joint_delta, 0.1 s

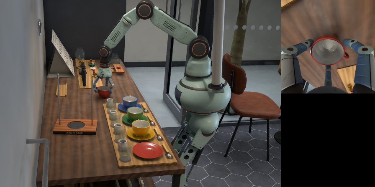R joints 10 48 92 2 35 32, 528 -99 53, 0 0 -100, 73 -69 0, 88, tips 0 -51 147, 46 27 147, -45 26 147. Torso joints 304. Base. Camera 499 1905 834, -9 -92 -37, -100 8 5

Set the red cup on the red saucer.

R500502500500497500489t500499500i495497500m505497500 B500500500
